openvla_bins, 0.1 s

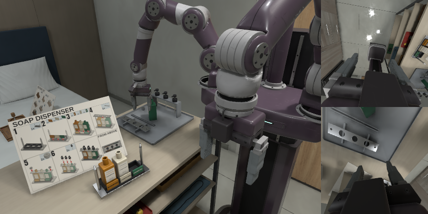R -95 2 1143, 4 89 44, 98 5 -18, 68. L 136 112 447, 4 89 46, -69 -31 66, 94. Base. Camera 692, -4 -89 -45

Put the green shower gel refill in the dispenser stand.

133 117 146 127 117 123 184 128 128 128 128 128 128 255 128 128 128
